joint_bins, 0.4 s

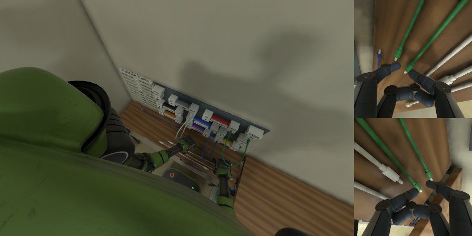R joints -13 -14 81 -2 -75 50, 368 -233 788, 42 -43 -80, 69 -43 59, 0, tips 0 2 140, 12 34 147, -12 -21 98. L joints -27 -6 75 2 -81 60, 381 151 790, 37 41 -83, -76 -38 -53, 0, tips 0 0 141, 12 -33 146, -12 21 98. Torso joints 806. Base. Camera 90 32 1795, 43 24 -87, 49 -87 0

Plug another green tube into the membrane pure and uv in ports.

129 131 119 128 134 127 0 128 128 128 128 128 128 128 128 128 127 131 119 127 135 129 0 128 128 128 128 128 128 128 128 128 128 128 128 128
